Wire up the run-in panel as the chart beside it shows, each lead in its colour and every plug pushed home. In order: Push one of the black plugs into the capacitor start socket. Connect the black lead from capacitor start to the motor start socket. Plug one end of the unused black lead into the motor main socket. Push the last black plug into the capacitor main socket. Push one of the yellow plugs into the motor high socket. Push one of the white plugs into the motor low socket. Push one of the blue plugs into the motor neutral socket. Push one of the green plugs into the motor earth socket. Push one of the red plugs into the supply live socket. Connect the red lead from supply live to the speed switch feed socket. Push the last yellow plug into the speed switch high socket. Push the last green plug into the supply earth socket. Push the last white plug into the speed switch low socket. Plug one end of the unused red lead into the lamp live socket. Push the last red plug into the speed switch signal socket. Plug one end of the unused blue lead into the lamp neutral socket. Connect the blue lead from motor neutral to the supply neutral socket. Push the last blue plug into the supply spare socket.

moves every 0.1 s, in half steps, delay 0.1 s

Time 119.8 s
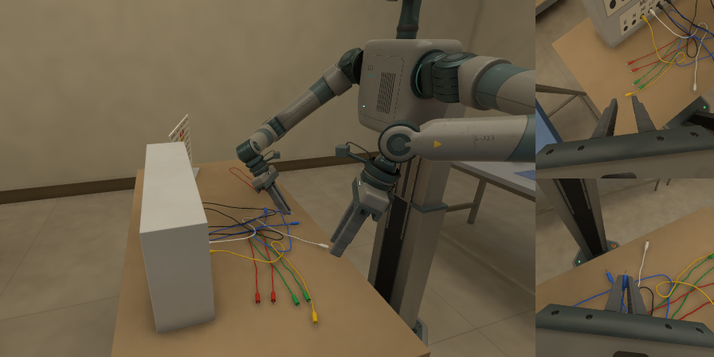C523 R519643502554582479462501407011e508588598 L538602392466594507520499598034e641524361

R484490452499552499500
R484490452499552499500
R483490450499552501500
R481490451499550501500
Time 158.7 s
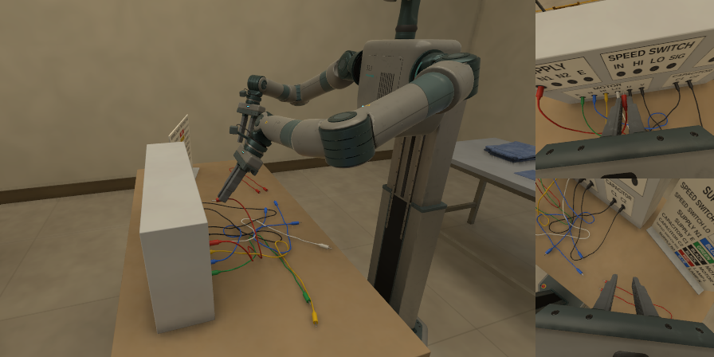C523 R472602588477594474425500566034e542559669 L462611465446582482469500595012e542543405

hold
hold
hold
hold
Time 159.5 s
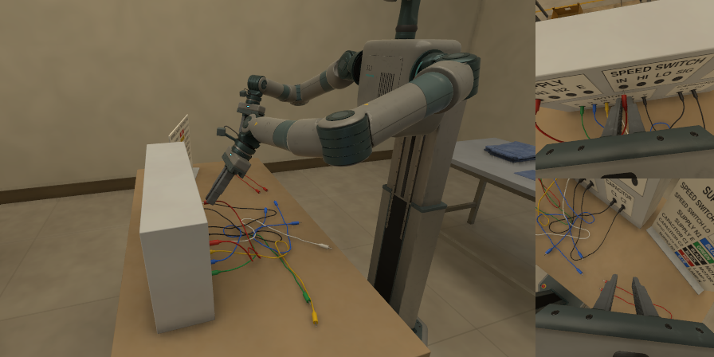C523 R472602589477594474425500566034e542559669 L455611463446582482469500595012e541543406

L485498493
L487498493
L492498494
hold
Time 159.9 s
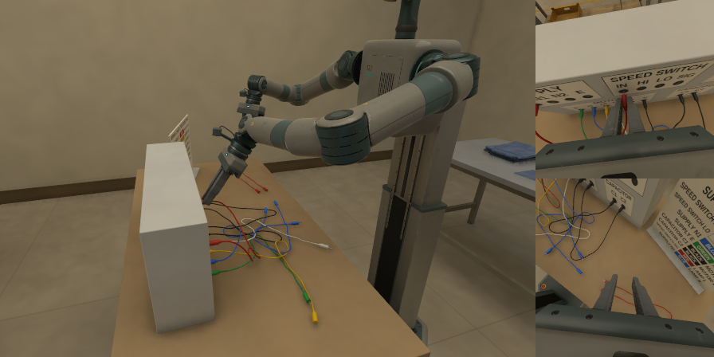C523 R473602589477594474425500566034e542559669 L452611462446582483469499595012e541543407

hold
hold
hold
hold
L493498493
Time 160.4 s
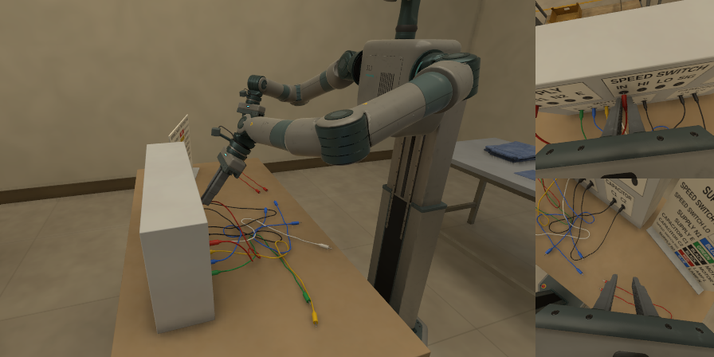C523 R472602589477594474425500566034e542559669 L452611462446582483469499595012e540543407

L486498491
L482498490
L478498488
hold
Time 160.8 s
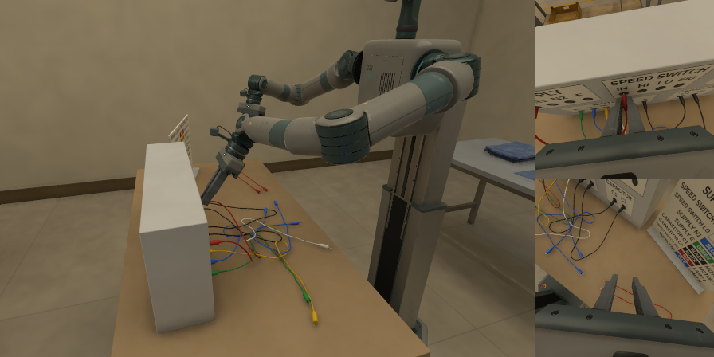C523 R473602589477594474425500566034e542559669 L450611461446583483469499595012e540543408

hold
L493498493
L500498494
L502498496
hold
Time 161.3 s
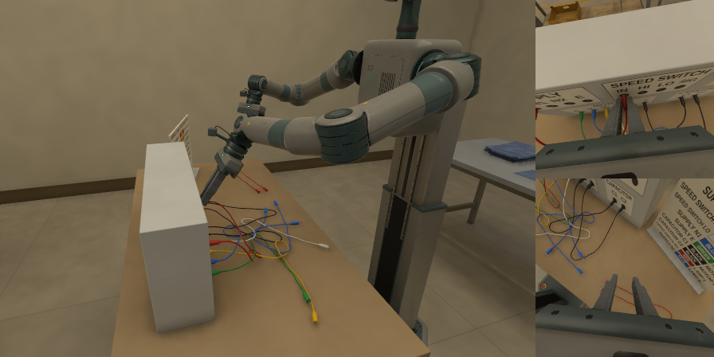C523 R473602589477594474425500566034e542559669 L450611461447583483469500595012e540543408

hold
hold
L504498499500500500500
hold
hold
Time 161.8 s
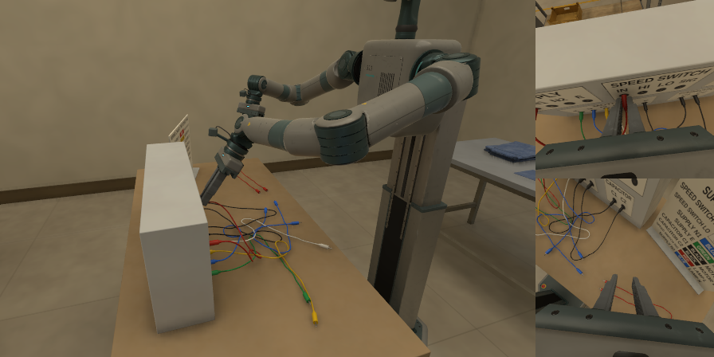C523 R472602589477594474425500566034e542559669 L450611461446582483469499595012e540543408

hold
L504498499500500500514
hold
hold
